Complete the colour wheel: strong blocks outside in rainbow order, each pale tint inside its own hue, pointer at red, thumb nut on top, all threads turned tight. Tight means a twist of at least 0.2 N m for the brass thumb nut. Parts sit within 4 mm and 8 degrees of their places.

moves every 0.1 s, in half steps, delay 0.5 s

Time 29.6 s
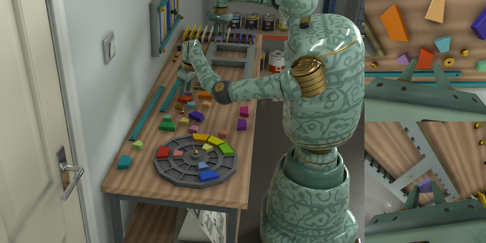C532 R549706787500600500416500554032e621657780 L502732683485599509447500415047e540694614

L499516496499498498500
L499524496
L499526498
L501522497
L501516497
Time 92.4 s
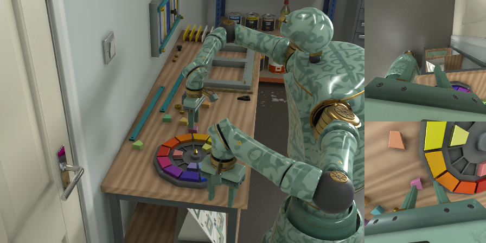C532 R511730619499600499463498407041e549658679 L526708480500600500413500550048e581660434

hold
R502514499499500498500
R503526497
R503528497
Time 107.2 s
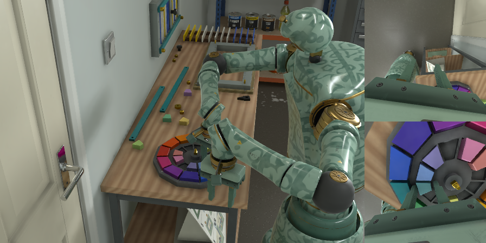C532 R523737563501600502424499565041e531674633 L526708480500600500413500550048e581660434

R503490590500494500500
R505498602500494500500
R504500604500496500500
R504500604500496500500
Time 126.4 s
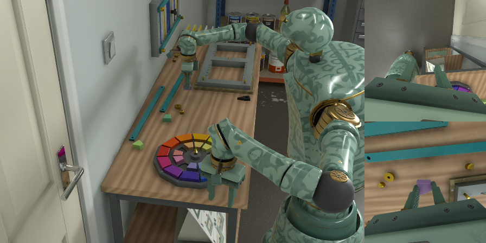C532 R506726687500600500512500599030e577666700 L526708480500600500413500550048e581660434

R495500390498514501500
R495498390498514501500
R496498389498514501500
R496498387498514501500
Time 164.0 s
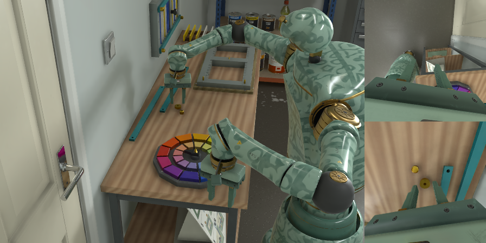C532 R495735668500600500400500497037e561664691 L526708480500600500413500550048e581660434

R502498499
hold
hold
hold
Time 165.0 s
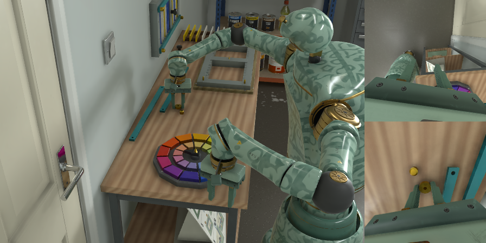C532 R495740668500600499400500498028e561666691 L526708480500600500413500550048e581660434

R514444411500454500500
R517468401499448498500
R518486397499444498500
R518496397499444498500
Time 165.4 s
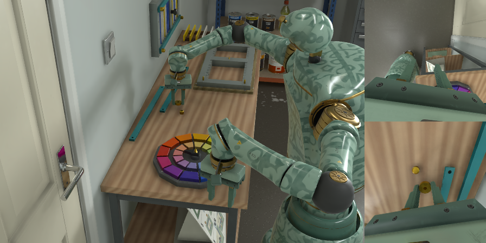C532 R496731665500600499400500492028e562661692 L526708480500600500413500550048e581660434

R518498397498444501500
R518500397498444501500
R518500397498444501500
R517498395500444500500
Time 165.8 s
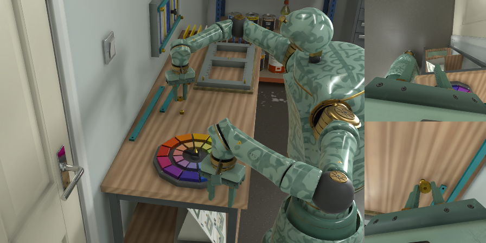C532 R499721646500600500409500458028e556656686 L526708480500600500413500550048e581660434

R520498396500446500500
R520500396497446499500
R518504397497444499500
R518506397498444501500
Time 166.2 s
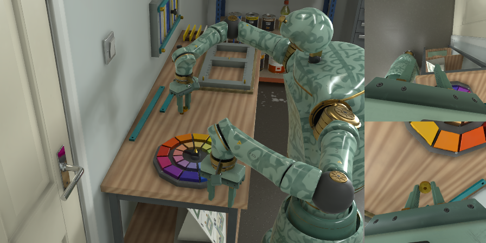C532 R503721624500600500435500424028e547654677 L526708480500600500413500550048e581660434

R519506399498446501500
R518506403500448500500
R516506415501452502500
R512504437499466503500
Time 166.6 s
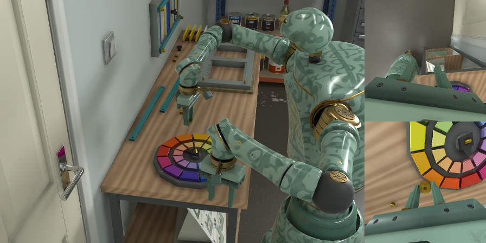C532 R506721601501600500472500404028e538653662 L526708480500600500413500550048e581660434

R508502461498480501500
R505500484
R501500496500498500500
hold
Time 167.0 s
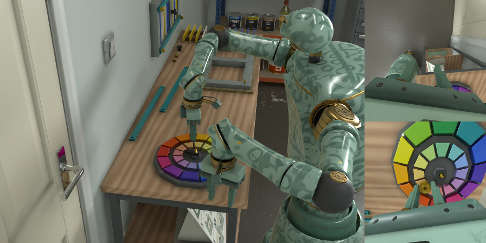C532 R510723580501600501513501401028e533653644 L526708480500600500413500550048e581660434

hold
hold
hold
hold
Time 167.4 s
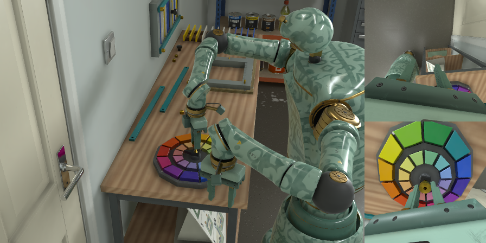C532 R511723572500600501526501403028e532654639 L526708480500600500413500550048e581660434

R501502502
R501508502
R501514502
R503516501
R502514499
R502510499
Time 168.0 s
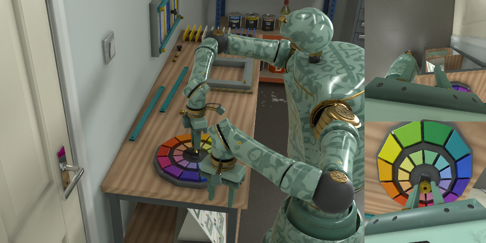C532 R511724573500600501526501403028e532654639 L526708480500600500413500550048e581660434

R501508502
hold
R503500501
hold
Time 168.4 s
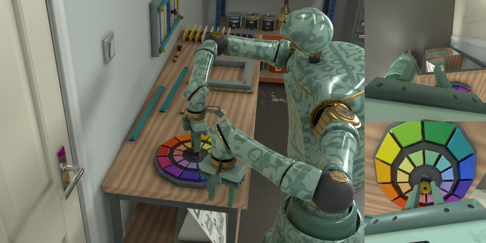C532 R511727573500600501526501403028e532656639 L526708480500600500413500550048e581660434

hold
R503500501499544498500
R503500501499590498500
R503500501499608498500
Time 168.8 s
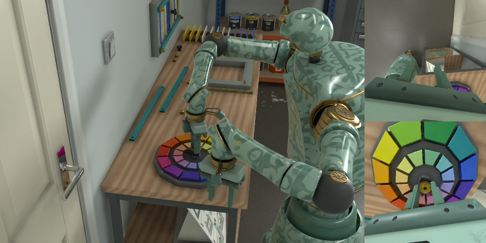C532 R511728573500600501526501403028e531656639 L526708480500600500413500550048e581660434

R503500501499610498500
R503500501497610499500
R500500500497608499500
R500500500497608499500
R500500500497610499500
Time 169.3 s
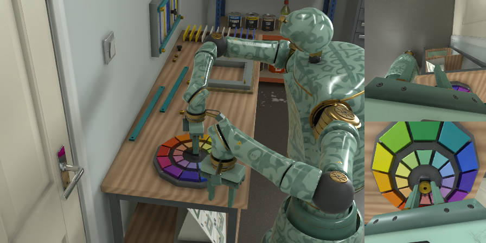C532 R511728573500600501483501401028e531658640 L526708480500600500413500550048e581660434

R500500500499610498500
R500500500500608500500
R498500501500608500500e501530504
R498500501500610500500
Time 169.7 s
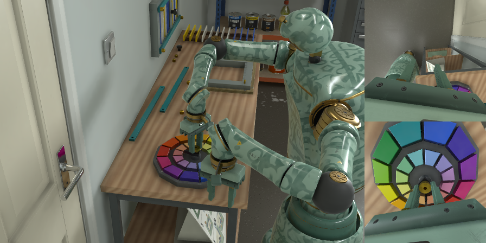C532 R511728573500600501417501445028e531662641 L526708480500600500413500550048e581660434

R498500501500610500500
R498500501499610498500
R496500501499610498500
R496500501500608500500
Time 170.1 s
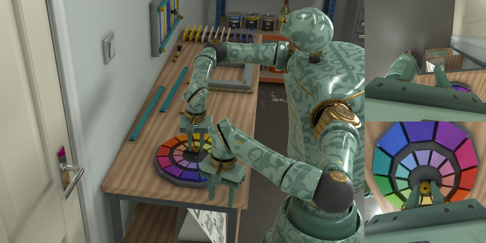C532 R511728573500600501403500523028e531667641 L526708480500600500413500550048e581660434

R497500503500608500500
R497500503500610500500
R497500503500610500500
R497500503500610500500
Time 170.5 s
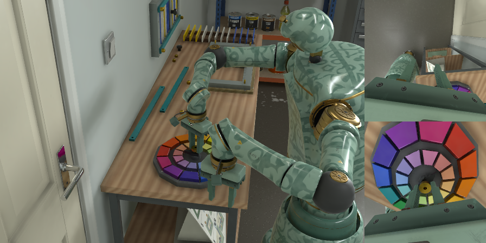C532 R511728573500600501451500587028e532672642 L526708480500600500413500550048e581660434

R497500505500610500500
R497500505500610500500
R497500505499608498500e502516499
R497500505499608498500e501506502
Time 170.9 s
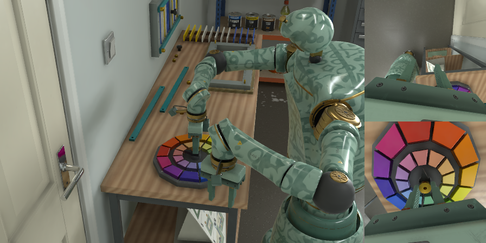C532 R512728572500600500530499595028e532678641 L526708480500600500413500550048e581660434

R497500505502610499500e501498502
R498500507502602499511
R500500506502564499500
hold
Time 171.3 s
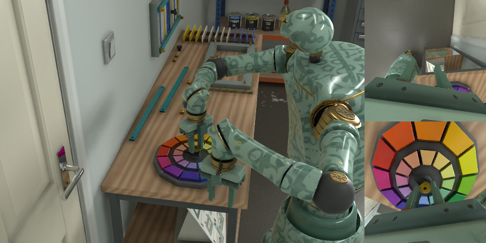C532 R511728572500600500590500543028e533683641 L526708479500600500413500550048e581660434

hold
R501498497500500500500
hold
R500500500
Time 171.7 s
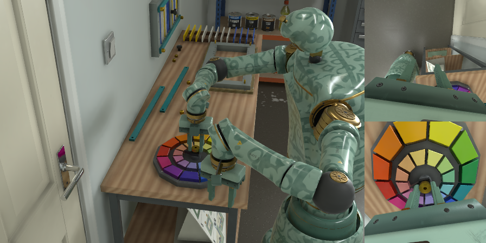C532 R511728573500600500595500469039e533684641 L526708480500600500413500550048e581660434

hold
hold
R502498499500454500500
R502498499500410500500
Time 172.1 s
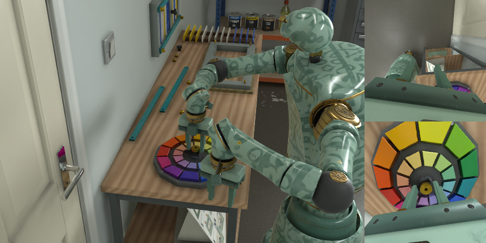C532 R511728573500600500594500465039e533684641 L526708480500600500413500550048e581660434

R500498500500394500500
R499498498500394500500
R499496498498394501500
R502498499498392501500
R503498501500392500500
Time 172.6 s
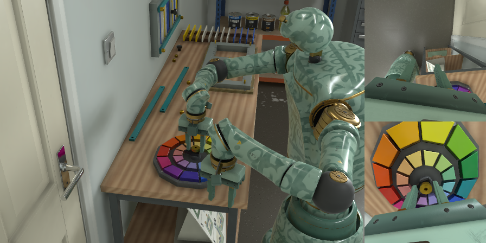C532 R511728573500600500599500488039e533681641 L526708480500600500413500550048e581660434

R502498499500394500500
R500498500498394501500
R500498500498394501500
R503498501501394502500
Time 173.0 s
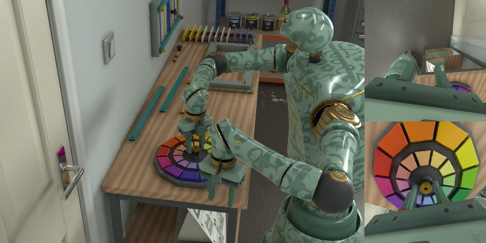C532 R511728572501600500578499563039e532675641 L526708480500600500413500550048e581660434

R502498499501392502500
R502500499500392500500
R500500500500394500500
R500498500498394501500e500486500
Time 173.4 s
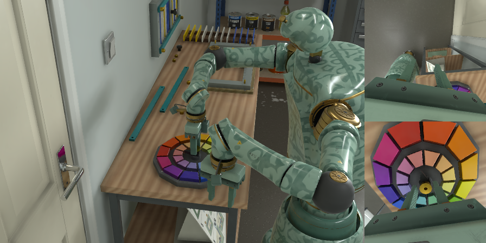C532 R511728572501600500509500600039e531669641 L526708480500600500413500550048e581660434

R502498499498392501500
R503498501500392500500
R502498499500394500500
R500498500500394500500
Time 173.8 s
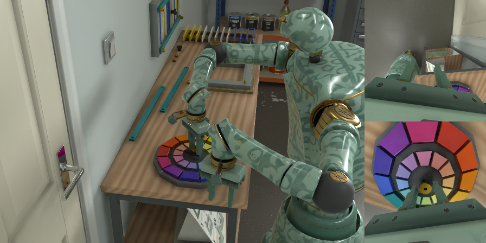C532 R511728572500600501434499575039e531663640 L526708480500600500413500550048e581660434

R500500500500394500500
R500498500500392500500
R503500501500392500500
R503498501500394500500
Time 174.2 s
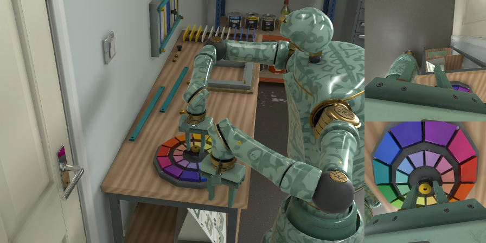C532 R511728573500600501400500504039e531660640 L526708480500600500413500550048e581660434

R502498499500402500500
R500498500500438500500
R500500500500478500500
hold
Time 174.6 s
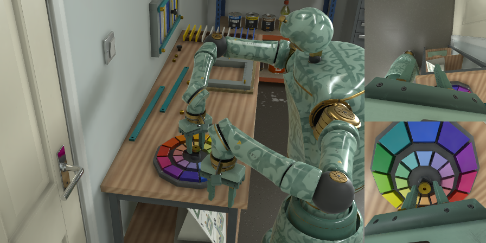C532 R511728572500600501428501431039e531656639 L526708480500600500413500550048e581660434

R502500499500500500476
hold
hold
hold
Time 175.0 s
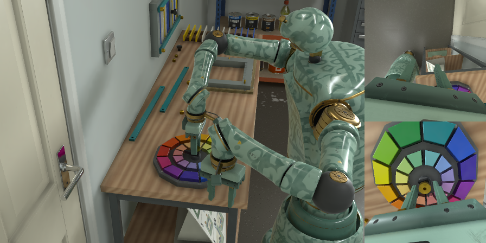C532 R511728572500600501477501403039e532654638 L526708480500600500413500550048e581660434

R499498498498508501500
R499498498498544501500e499516509
R499498498500584500500
R499498498498604501500
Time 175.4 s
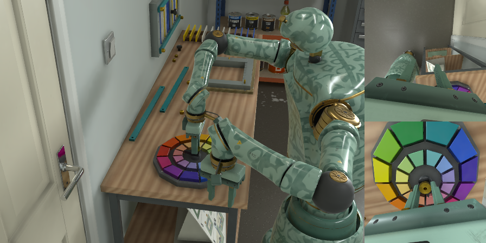C532 R511728573501600501477501403028e532654638 L526708480500600500413500550048e581660434

R499498498498608501500
R499498498500608500500
R499498498500608500500
R499498498500608500500
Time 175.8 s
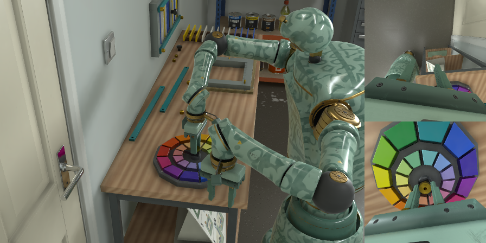C532 R511728573501600501448501414028e531656639 L526708480500600500413500550048e581660434

R499498498500608500500
R499498498500610500500
R499498498500610500500
R499498498500608500500
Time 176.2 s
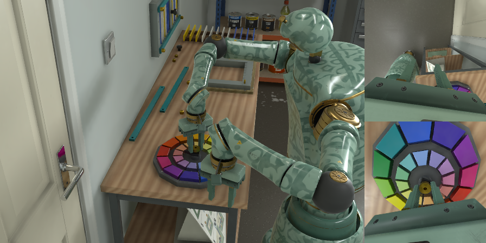C532 R511728573501600501403501477028e531660640 L526708480500600500413500550048e581660434

R499498498500608500500
R499498498500608500500
R499498498500608500500
R498498501500608500500
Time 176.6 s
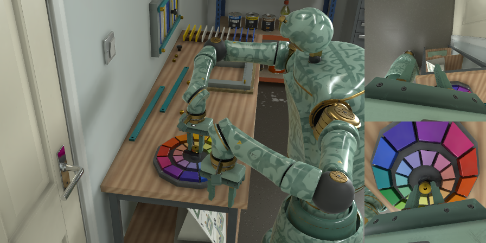C532 R511728573500600500416500555028e531663641 L526708480500600500413500550048e581660434

R498498501499608498500
R498498501499610498500
R498498501500610500500
R498498501500608500500
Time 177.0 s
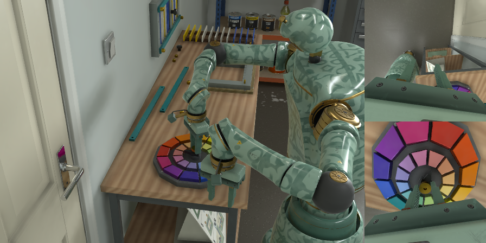C532 R511729573500600500481500598028e531668641 L526708480500600500413500550048e581660434

R498498501499608498500
R498498501499608498500e505534496
R498498501500610500500
R498498501499610498500
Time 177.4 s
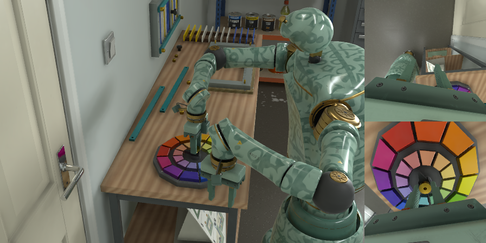C532 R511729572500600501557500582028e531672642 L526708480500600500413500550048e581660434

R498498501499608498500
R499498503499608498500
R499498503499602498511
R499498503499564498500
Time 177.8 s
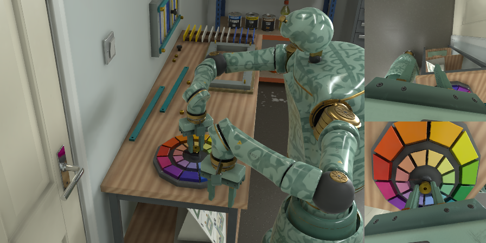C532 R511729572500600501599500516028e532679641 L526708480500600500413500550048e581660434

R502500499499522498500
R502500499
R502500499500500500500
hold
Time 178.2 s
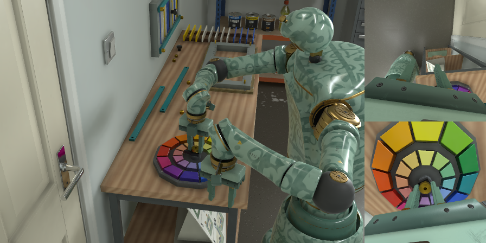C532 R511728572500600501581501441039e533685640 L526708480500600500413500550048e581660434

hold
R500498500500456500500
R500498500500412500500
R502498499500396500500
R502498499500394500500
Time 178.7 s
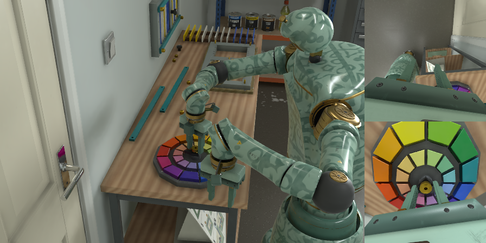C532 R511729572500600501575500433039e534686640 L526708480500600500413500550048e581660434

R500498500498394501500
R500498500498396501500
R501498502500396500500
R503498501500396500500e496480501
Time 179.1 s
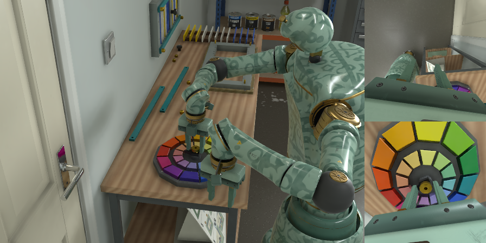C532 R511729572501600501598500479039e533681640 L526708480500600500413500550048e581660434

R502498499500396500500
R500498500500394500500
R500498500498394501500
R502498499498396501500
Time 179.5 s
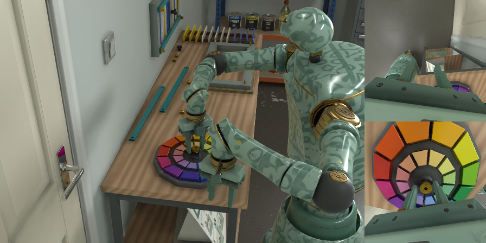C532 R511729572501600501583499555039e532675641 L526708480500600500413500550048e581660434

R502498499498396501500
R502498499500394500500
R500498500501394502500
R500498500500396500500
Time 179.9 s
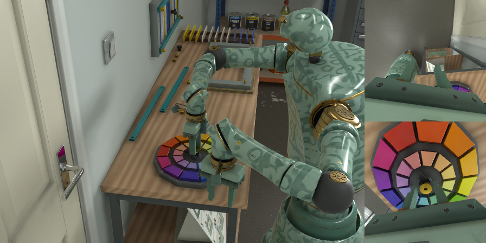C532 R511729572501600501519499598039e531670641 L526708480500600500413500550048e581660434

R503500501500396500500
R502500499498394501500
R502498499498394501500
R502498499500396500500e501488497
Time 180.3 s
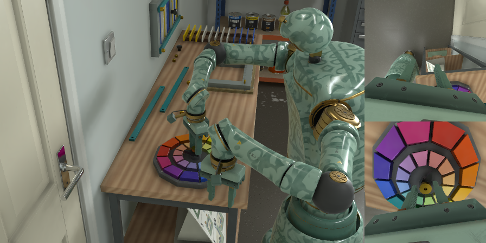C532 R511728572500600501443499582039e531665640 L526708480500600500413500550048e581660434

R502498499500396500500
R500500500500402500500
R500498500500438500500
R501498502500478500500
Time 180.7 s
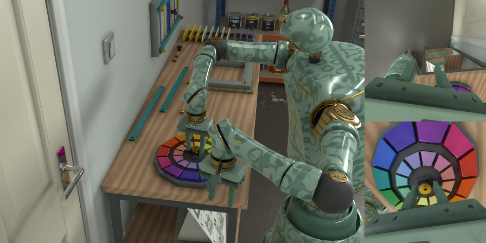C532 R511729572500600500402500518039e531660640 L526708480500600500413500550048e581660434

hold
R501500502500500500476
hold
hold
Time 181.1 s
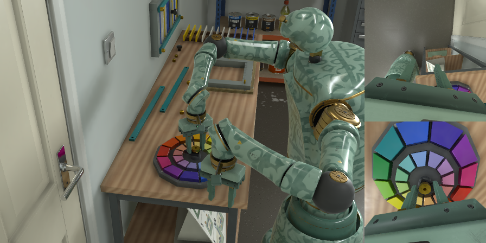C532 R511728572500600501411501454039e531658639 L526708480500600500413500550048e581660434

hold
R499498498498508501500
R499498498500546500500
R499498498501586502500
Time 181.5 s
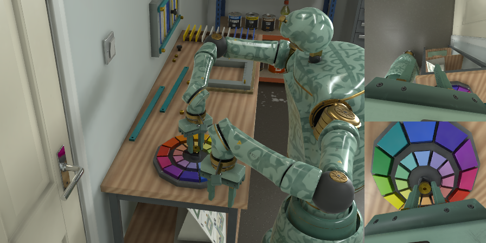C532 R511728573501600501412501452027e531658639 L526708480500600500413500550048e581660434

R499498498501604502500
R500498500500606500500
R500498500500606500500
R500500500500606500500
